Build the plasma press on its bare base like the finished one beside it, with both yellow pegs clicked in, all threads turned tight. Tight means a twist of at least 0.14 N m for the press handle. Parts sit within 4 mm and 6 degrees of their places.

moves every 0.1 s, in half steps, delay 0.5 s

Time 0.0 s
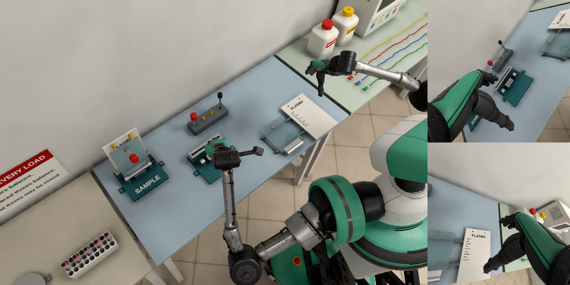C558 R590736464500600501476499597096t515488623i521606624m504606625r487607622l472604602e676716429 L501745384500600500523500403096t515512623i521394624m504394625r487393622l472396602e516753300

hold
B501501504
B504503513
B507507526
B510511539
B513514551
R496500499 L496502499 B516517560
B517519568
B518520572
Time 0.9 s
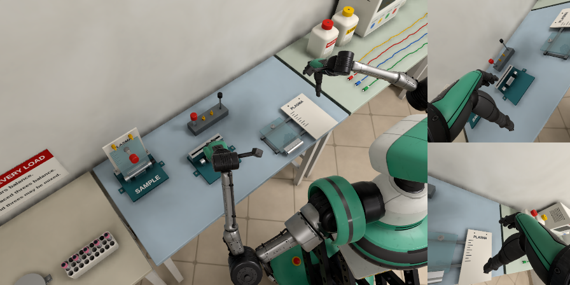C558 R586735463499600501474499596096t515488623i521606624m504606625r487607622l472604602e674716430 L499745381500600500525500403096t515512623i521394624m504394625r487393622l472396602e515753298

B518520575
B519520575
B518520573
B517519567
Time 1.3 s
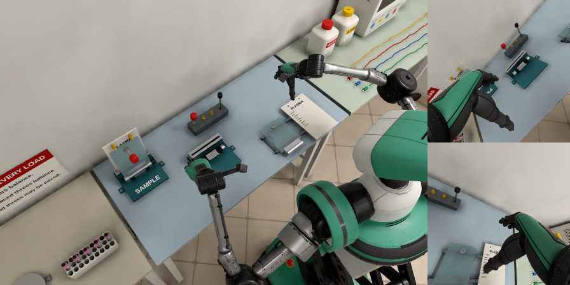C558 R557736458500600501458499591096t515488623i521606624m504606625r487607622l472604602e652716439 L484745363500600500541500409096t515512623i521394624m504394625r487393622l472396602e514753285

B515517560
B513514551
B510510540
B507507527
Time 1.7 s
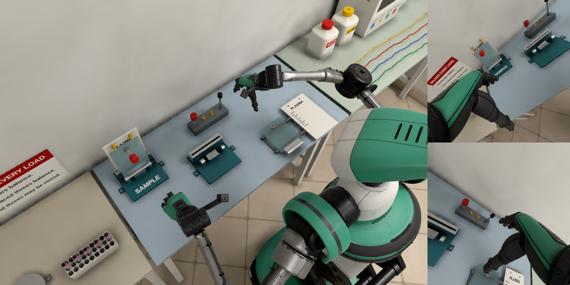C558 R519736443500600500439499579096t515488623i521606624m504606625r487607622l472604602e616716446 L469746333500600500560500420096t515512623i521394624m504394625r487393622l472396602e516753265

B504503514
hold
hold
hold
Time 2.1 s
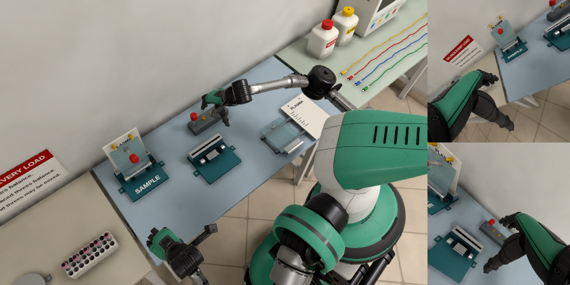C558 R492736425500600501426499568096t515488623i521606624m504606625r487607622l472604602e586716445 L462746309500600500573500432096t515512623i521394624m504394625r487393622l472396602e521753249

hold
hold
hold
hold
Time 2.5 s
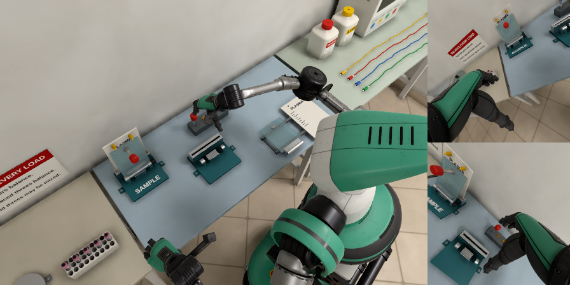C558 R487736421500600501424499565096t515488623i521606624m504606625r487607622l472604602e578716444 L462746304500600500576500435096t515512623i521394624m504394625r487393622l472396602e524753244

hold
E490501
E466502
E432504
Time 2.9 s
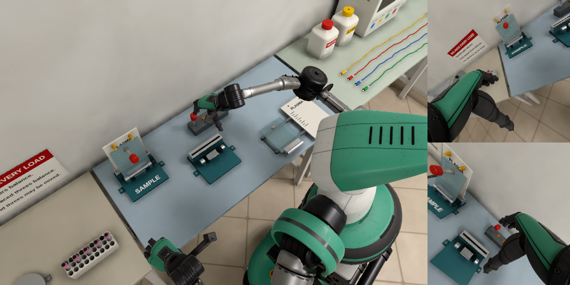C558 R488736421499600500424499565096t515488623i521606624m504606625r487607622l472604602e578716444 L462746304500600500576500435096t515512623i521394624m504394625r487393622l472396602e523753245

E401507
E381508
E379508
E394507
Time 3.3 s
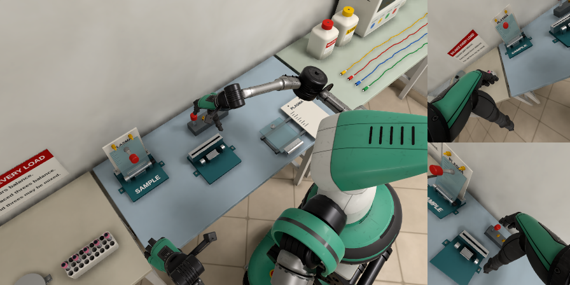C558 R488736421499600500424499565096t515488623i521606624m504606625r487607622l472604602e578716444 L462745304500600500576500434096t515512623i521394624m504394625r487393622l472396602e523753245

E425505
hold
hold
hold
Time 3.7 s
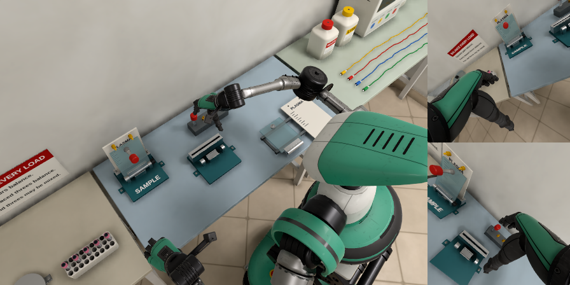C558 R488736421499600500424499565096t515488623i521606624m504606625r487607622l472604602e578716444 L462745304500600500576500434096t515512623i521394624m504394625r487393622l472396602e523753245

hold
hold
hold
hold
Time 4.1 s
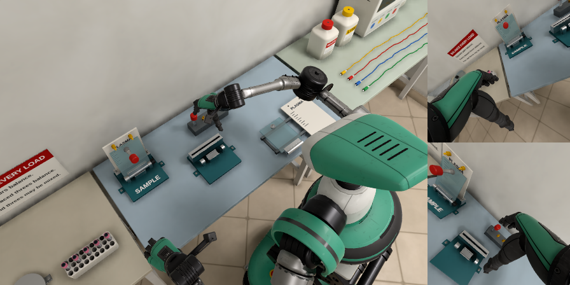C558 R488736421499600500424499565096t515488623i521606624m504606625r487607622l472604602e578716444 L462746304500600500576500434096t515512623i521394624m504394625r487393622l472396602e523753245

hold
Ri501500500r500492501l500499501
Ri502500500m501500500r500462496l502480507
Rm502500500r502438471l505448498
Ri502500500m502500500r502448450l507439471
Rr503476452l505461452
Rl502488465
Rl500500484
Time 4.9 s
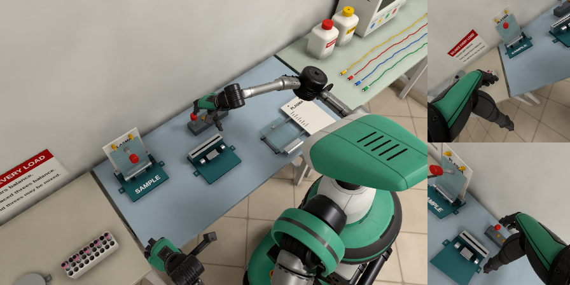C558 R488736421499600500424499565096t515488623i522605624m504606625r487600622l472603603e578716444 L462746304500600500576500434096t515512623i521394624m504394625r487393622l472396602e523753245

Rl500501495
R511504508498500499500t500505501i500491501m500494500
R530512525496502495500t500511501i500486501m500489500
R551520545491504491500t500511501i500487500m500488500
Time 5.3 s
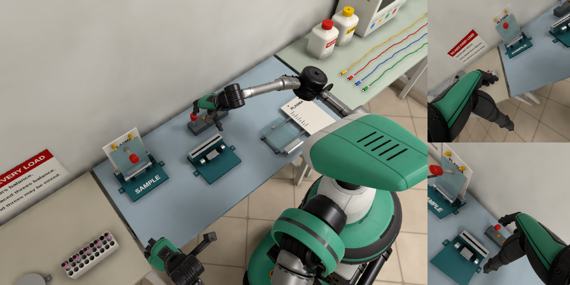C558 R488736421499600500424499565096t515488623i524605624m506606625r490540571l479538569e578716444 L462746304500600500576500435096t515512623i521394624m504394625r487393622l472396602e523753245

R566526559488506489500t500513500i500489500m500488500
R575530568488506489500t500512500i500488500m500488500
R578532570487506486500t500512500i500488500m500488500
R578530568487506486500t500512500i500488500m500488500
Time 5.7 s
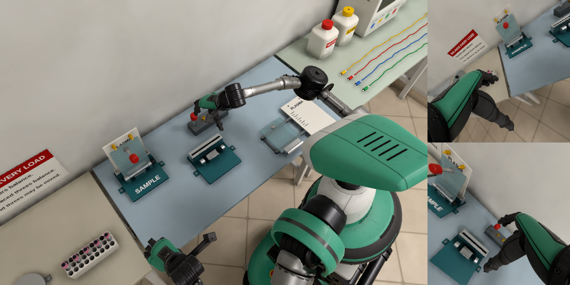C558 R489736423500600500424500565095t515491624i524599625m506603625r490540567l478539560e579717445 L462746304500600500576500434096t515512623i521394624m504394625r487393622l472396602e523753245

R578530568487506486500t500511500i500490500m500488500
R577532569487506486500t500510500i500495500m500490500
R577532569489506487500t500503500i500497500m500495500
R578532568489506487500t500503500m500497500
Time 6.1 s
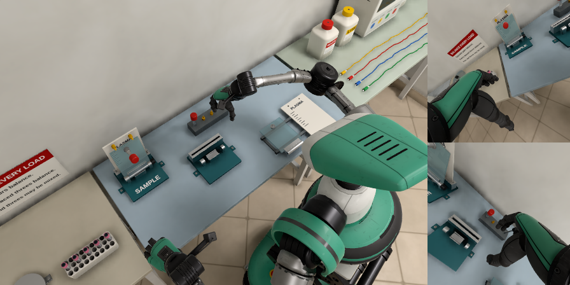C558 R504743435508599491427512568062t515507624i524582625m506586625r490540567l478539560e590721453 L462746304500600500576500434096t515512623i521394624m504394625r487393622l472396602e523753245

R577534565487506486500i500498500
R577536565487506486500t501512498i499493499m500493498r500501498l501500498
R577536565489506487500t500502500i500499500m500499500r500500499l501500499
R578538563489506487500i500502500m500501500
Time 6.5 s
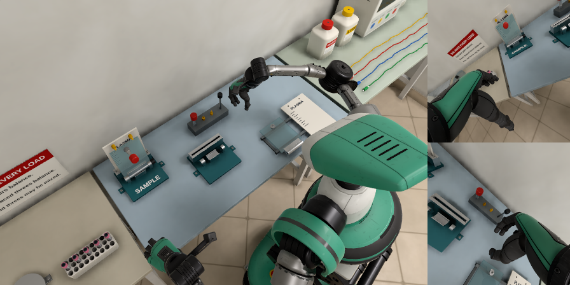C558 R519749448515597482432524569038t515519624i524572625m506573625r490540567l478539560e606726460 L462746304500600500576500435096t515512623i521394624m504394625r487393622l472396602e523753245

R578542563486504488500r500500501
R579544561486504488500
R578546559489506487500
R578548554492506489500
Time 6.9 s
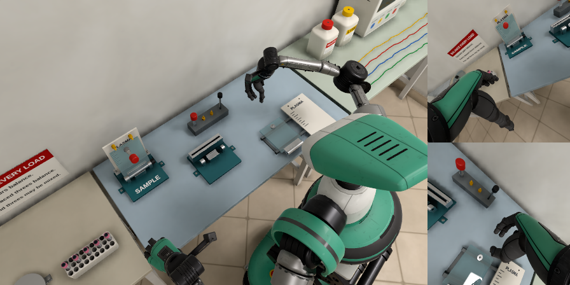C558 R539757464524593471438538569025t516527624i523567625m506567624r490540565l479539559e622729463 L462746304500600500576500435096t515512623i521394624m504394625r487393622l472396602e523753245

R577552551495504493500
R576556544
R572560535
R560556524
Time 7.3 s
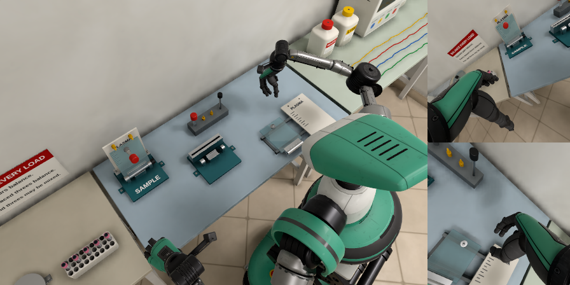C558 R556766477531587461445550567031t515524624i524570625m506570625r490540566l479539559e634732462 L462745304500600500576500434096t515512623i521394624m504394625r487393622l472396602e523753245

R543546513
R525530504
R511512501
hold
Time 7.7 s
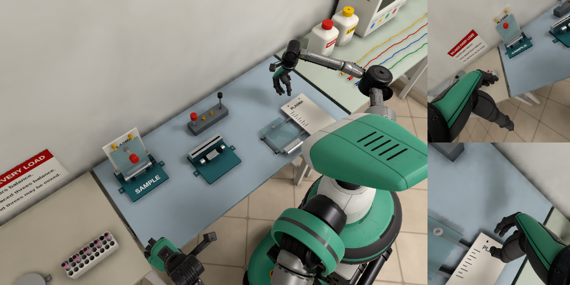C558 R573778488533584457449555566032t515523624i524570625m506570625r490540566l479539559e645733460 L462745304500600500576500434096t515512623i521394624m504394625r487393622l472396602e523753245

hold
hold
R498500499
R499504497
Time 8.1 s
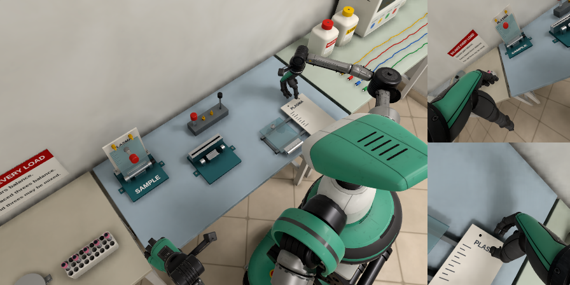C558 R581787490534584457449555566032t515523624i524570625m506570625r490540566l479539559e653734458 L462745304500600500576500435096t515512623i521394624m504394625r487393622l472396602e523753245

R502508496
R502510496
R502510496
R500508496
R500508496
R502510496
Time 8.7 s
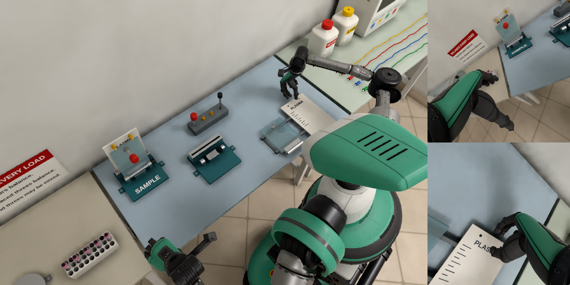C558 R581788490533584457449554566032t515523624i524570625m506570625r490540566l479539559e653734458 L462745304500600500576500434096t515512623i521394624m504394625r487393622l472396602e523753245

R502510496499498502500
R501508498
R500508500500500500500
R500508500
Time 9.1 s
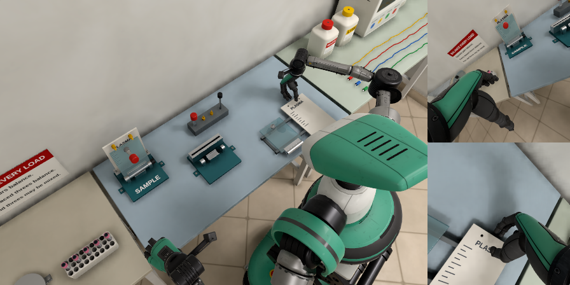C558 R581790489533584457449554566032t515523624i524570625m506570625r490540566l479539559e654734457 L462745304500600500576500434096t515512623i521394624m504394625r487393622l472396602e523753245

R500508500
R500508500
R500508500
R501508498
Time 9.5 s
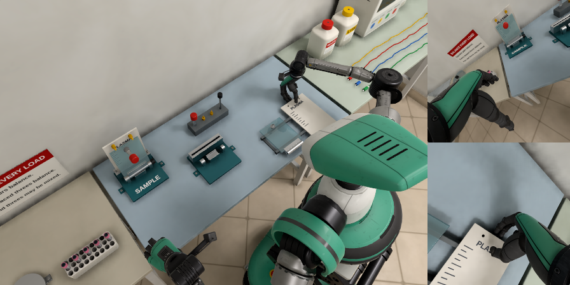C558 R581791489533584457448554566032t515523624i524570625m506570625r490540566l479539559e655734457 L462745304500600500576500434096t515512623i521394624m504394625r487393622l472396602e523753245

R501498498m500501501
Rm501502501
hold
Rm500501500
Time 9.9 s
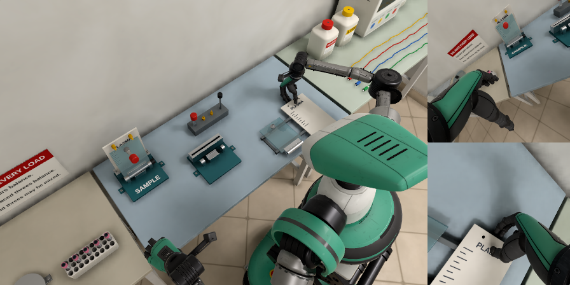C558 R581793489533584457448554566031t515523624i524569625m506569625r490540566l479539559e654735457 L462745304500600500576500434096t515512623i521394624m504394625r487393622l472396602e523753245

hold
hold
R505500494
R512500486
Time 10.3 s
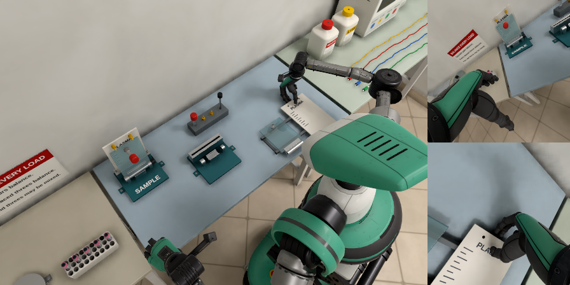C558 R581793489533584457448554566031t515523624i524570625m506570625r490540566l479539559e654735457 L462746304500600500576500435096t515512623i521394624m504394625r487393622l472396602e523753245

R516500483
R514500482
R510500485
R508500489
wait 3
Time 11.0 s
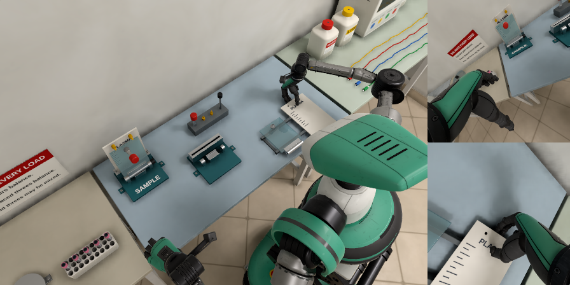C558 R583793486533584457448554566032t515523624i524570625m506570625r490540566l479539559e657734456 L462745304500600500576500434096t515512623i521394624m504394625r487393622l472396602e523753245

Rt500505500i500501500m500495500
hold
Rt500505500m500495500
Rt500505500m500495500
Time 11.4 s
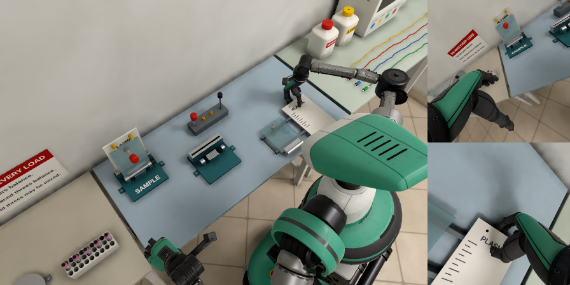C558 R585793484533584457448554566032t515523624i524570625m506570625r490540566l479539559e659733455 L462746304500600500576500434096t515512623i521394624m504394625r487393622l472396602e523753245

Rt500504500m500499500
Rt500504500
Rt500502500
Rt500505498i500498500m500495498r500500499
Rt501511496i499495499m500491497r500500497l500500498
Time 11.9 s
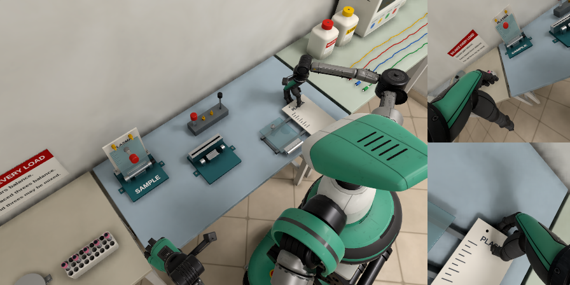C558 R585793484533584457448554566025t515528624i524570625m506566626r490540566l479539559e659733455 L462745304500600500576500434096t515512623i521394624m504394625r487393622l472396602e523753245

Rt501515494i499492498m500489496
Rt501513496r500500497l501500497
Rt501513496r500500497
Rl501500498
R502500501r500500497l500500498
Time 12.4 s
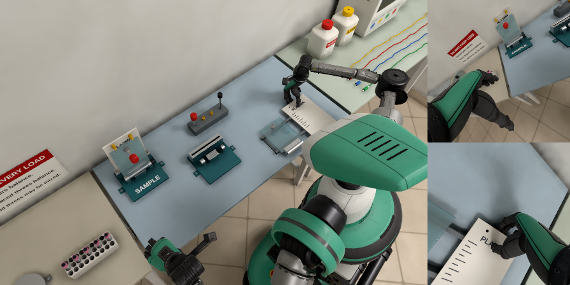C558 R585793484533584457448554566021t515532625i524570625m506566626r490540566l479539559e659733455 L462745304500600500576500434096t515512623i521394624m504394625r487393622l472396602e523753245

Rl500500498
Rr499500497l500500498
R500498500
Rr500501498l500501498
